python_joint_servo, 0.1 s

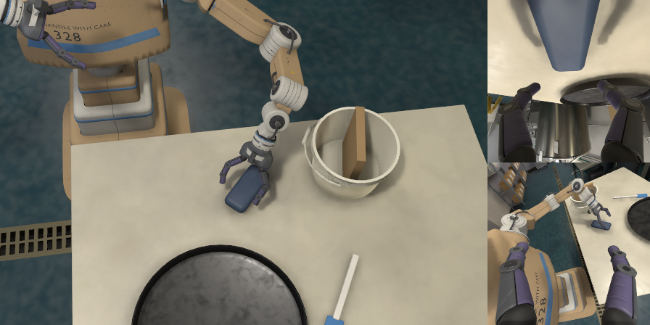R joints 120 28 -51 113 -63 28 -128, 280 19 463, 2 83 -55, 92 -23 -31, 126, tips 0 -74 146, 0 74 147. L joints 59 54 -37 80 -73 -5 -32, 537 355 80, 46 -43 -78, 67 74 -1, 94, tips 0 56 146, 0 -55 147. Torso joints 349. Camera 1212 210 1529, -46 10 -88, 14 99 4
right.servo_j([2.100, 0.489, -0.897, 1.972, -1.106, 0.488, -2.228])
right.gripper.move(0.126)
right.move_thumb(0.000, -0.074, 0.146)
right.move_index(0.000, 0.074, 0.147)
left.servo_j([1.022, 0.947, -0.650, 1.392, -1.266, -0.087, -0.555])
left.gripper.move(0.094)
left.move_thumb(0.000, 0.056, 0.146)
left.move_index(0.000, -0.055, 0.147)
torso.move(0.349)

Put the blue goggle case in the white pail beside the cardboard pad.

right.servo_j([2.100, 0.488, -0.897, 1.971, -1.106, 0.488, -2.228])
left.servo_j([1.014, 0.929, -0.664, 1.362, -1.248, -0.095, -0.577])
left.gripper.move(0.086)
left.move_thumb(0.000, 0.049, 0.146)
left.move_index(0.000, -0.050, 0.147)
